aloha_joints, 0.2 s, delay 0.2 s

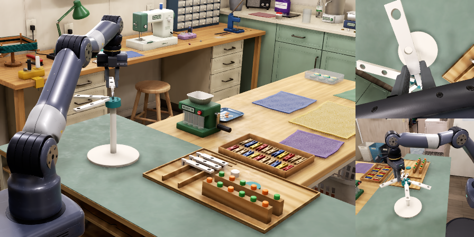R joints -28 57 24 0 99 -24, 614 298 276, 0 0 -100, 79 -62 0, 22. Torso joints 581. Base. Camera -689 -1161 869, 71 61 -35, 66 -75 4
[-0.492, 1.001, 0.415, 0.001, 1.723, -0.414, 0.20, 0.581, 0.000, 0.000, 0.000]

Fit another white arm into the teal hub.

[-0.491, 1.005, 0.411, 0.003, 1.725, -0.413, 0.00, 0.581, 0.000, 0.000, 0.000]
